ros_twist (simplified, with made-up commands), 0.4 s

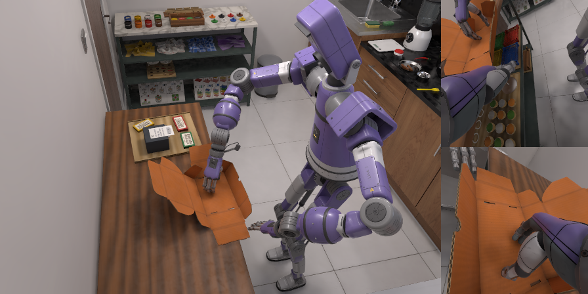R 453 -34 860, -3 -6 -100, 52 85 -7, 60, tips 15 9 125, 21 83 125, 4 84 125, -12 85 121. L 286 290 841, -8 16 -98, -44 88 18, 30, tips 55 -104 75, 27 -144 96, 4 -153 102, -19 -146 96. Base. Camera 668 978 2030, -17 -72 -67, -98 20 2

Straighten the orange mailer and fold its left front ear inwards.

right_twist: {linear: {x: -0.001, y: -0.001, z: -0.005}, angular: {x: 0.00, y: 0.00, z: 0.00}}
right_gripper: {position: 0.060}
right_thumb: {thumb_x: 0.000, thumb_y: 0.000, thumb_z: 0.000}
right_index: {index_x: -0.002, index_y: 0.004, index_z: 0.002}
right_middle: {middle_x: 0.003, middle_y: -0.002, middle_z: 0.000}
right_ring: {ring_x: 0.000, ring_y: 0.000, ring_z: 0.000}
left_twist: {linear: {x: -0.013, y: -0.011, z: 0.014}, angular: {x: 0.04, y: 0.02, z: -0.05}}
left_gripper: {position: 0.030}
left_thumb: {thumb_x: 0.000, thumb_y: 0.000, thumb_z: 0.000}
left_index: {index_x: 0.000, index_y: 0.000, index_z: 0.000}
left_middle: {middle_x: 0.000, middle_y: 0.000, middle_z: 0.000}
left_ring: {ring_x: 0.006, ring_y: 0.003, ring_z: 0.004}
cmd_vel: {linear: {x: 0.000, y: 0.000}, angular: {z: 0.000}}
